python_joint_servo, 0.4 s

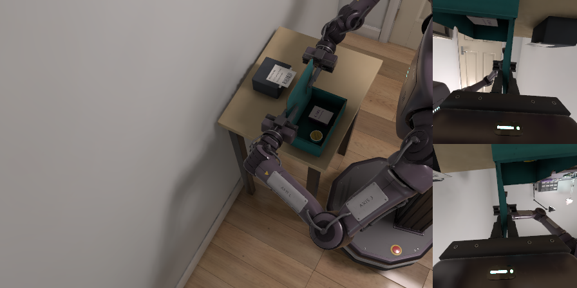R joints 71 71 -117 111 11 36 55, 417 -98 1005, 19 97 -17, -98 19 0, 9. L joints 41 42 -57 86 -57 43 22, 441 14 1005, -21 -96 -18, 98 -22 0, 9. Torso joints 805. Base. Camera 271 695 2184, 28 -37 -88, -93 -33 -16
right.servo_j([1.242, 1.247, -2.038, 1.943, 0.188, 0.635, 0.961])
right.gripper.move(0.009)
left.servo_j([0.722, 0.733, -0.988, 1.506, -1.003, 0.743, 0.383])
left.gripper.move(0.009)
torso.move(0.805)
base.move(0.000, 0.000, 0.000)

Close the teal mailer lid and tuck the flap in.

right.servo_j([1.238, 1.275, -2.118, 2.013, 0.266, 0.567, 0.680])
right.gripper.move(0.000)
left.servo_j([0.616, 0.821, -0.965, 1.641, -0.866, 0.702, 0.207])
left.gripper.move(0.006)
torso.move(0.806)
